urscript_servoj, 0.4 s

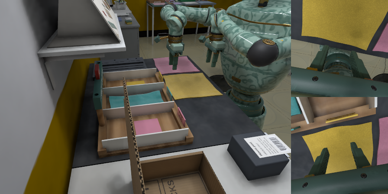R joints 115 32 -94 98 133 -110 121, 538 -133 127, 0 0 -100, -34 -94 0, 49. L joints 104 1 -80 114 136 -125 136, 348 -54 127, 0 0 -100, -35 -94 0, 48. Torso joints 191. Base. Camera 1093 541 522, -41 -71 -57, -86 51 -1
servoj([2.0105, 0.5591, -1.6431, 1.7102, 2.3292, -1.9123, 2.1061]) # right
rq_move(141) # right
servoj([1.8094, 0.0191, -1.3877, 1.9833, 2.3726, -2.1790, 2.3737]) # left
rq_move(143) # left
set_torso([0.191])
set_base([0.000, 0.000, 0.0000])

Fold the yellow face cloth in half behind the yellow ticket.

servoj([1.9498, 0.5301, -1.6493, 1.6837, 2.2542, -1.8685, 2.0870]) # right
servoj([1.7397, 0.0491, -1.4251, 2.0087, 2.2863, -2.1634, 2.3485]) # left
